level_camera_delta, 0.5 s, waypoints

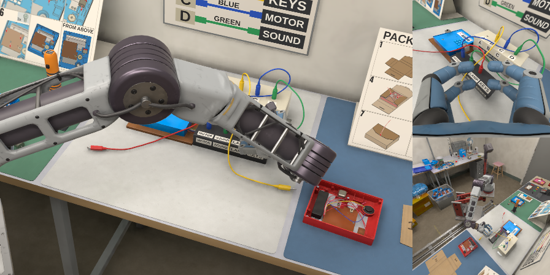R 158 830 968, -33 42 85, 88 -19 43, 21, tips 19 -18 130, 18 18 131, -18 18 130, -18 -18 131. Base. Camera 945, 4 67 74, 100 -6 0

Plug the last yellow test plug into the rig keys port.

R517484478471485471499t500500500i500500500m500500500r500500499 B500500500
